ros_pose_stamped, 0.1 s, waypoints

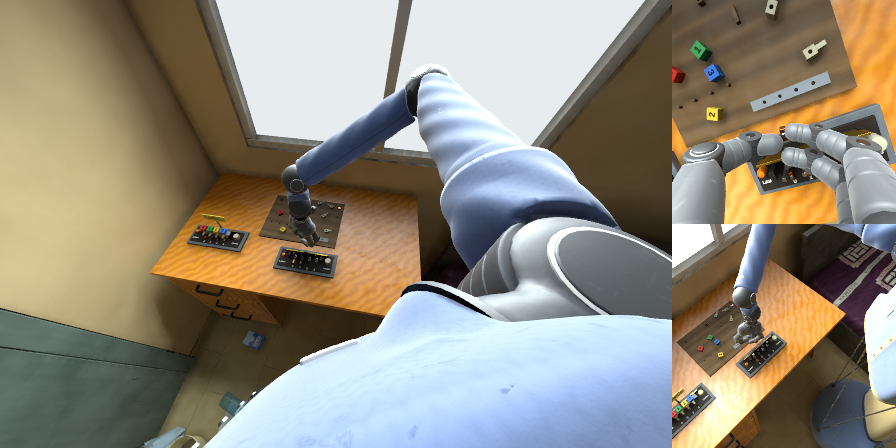R 661 -189 845, 16 -1 -99, -90 -41 -14, 0, tips 0 -13 159, 15 10 161, -15 8 159. Base. Head -30 53. Camera 122 -44 1666, 52 -30 -80, -50 -87 0
pose: {position: {x: 0.6615, y: -0.1889, z: 0.8447}, orientation: {x: -0.837, y: 0.541, z: -0.071, w: 0.040}}
gripper: {position: 0.0000}
thumb: {thumb_x: 0.0000, thumb_y: -0.0129, thumb_z: 0.1586}
index: {index_x: 0.0152, index_y: 0.0102, index_z: 0.1606}
middle: {middle_x: -0.0152, middle_y: 0.0082, middle_z: 0.1587}
base: {forward: 0.0000, left: 0.0000, turn_left: 0.000}
head: {pan: -0.520, tilt: 0.920}

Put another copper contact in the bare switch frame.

pose: {position: {x: 0.5729, y: -0.1566, z: 0.8409}, orientation: {x: -0.874, y: 0.473, z: -0.095, w: 0.045}}
thumb: {thumb_x: 0.0000, thumb_y: -0.0107, thumb_z: 0.1570}
index: {index_x: 0.0152, index_y: 0.0061, index_z: 0.1587}
middle: {middle_x: -0.0152, middle_y: 0.0097, middle_z: 0.1590}
base: {forward: -0.0002, left: 0.0000, turn_left: 0.000}
head: {pan: -0.516, tilt: 0.913}
